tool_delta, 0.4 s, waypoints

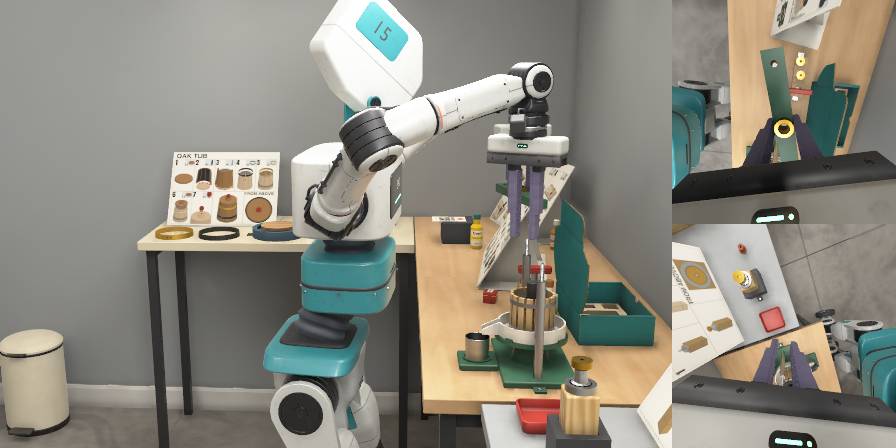R 326 326 1372, 0 100 -1, -84 1 55, 22. L 442 362 1920, 0 100 0, 99 0 17, 34. Base. Camera 679, 0 22 98, 100 1 0

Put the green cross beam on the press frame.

R503501501500500501500 L498500498500500500467 B478502393
